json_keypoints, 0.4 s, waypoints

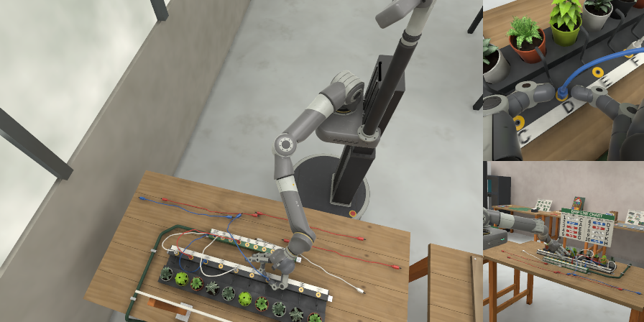R 281 804 58, 47 58 -66, 78 -63 0, 22, tips 0 -24 158, 30 120 161, 0 21 160, -30 121 160. Base. Camera 205 1032 1547, 19 -47 -86, -97 -22 -9
{"arm": {"points": [225.3, 734.0, 137.8, 265.2, 817.2, 58.3, 297.6, 791.2, 58.3], "thumb": [0.0, -24.1, 157.8], "index": [30.3, 120.5, 160.5], "middle": [0.0, 20.8, 160.0], "ring": [-30.3, 121.0, 159.9]}, "base": [0.0, 0.0, 0.000]}

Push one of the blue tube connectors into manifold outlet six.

{"arm": {"points": [232.1, 704.4, 187.7, 271.7, 788.0, 108.4, 304.4, 761.8, 108.2], "thumb": [0.0, -24.5, 158.2], "index": [30.3, 124.2, 157.8], "middle": [0.0, 20.7, 159.2], "ring": [-30.3, 123.9, 157.1]}, "base": [-0.3, 0.0, 0.001]}
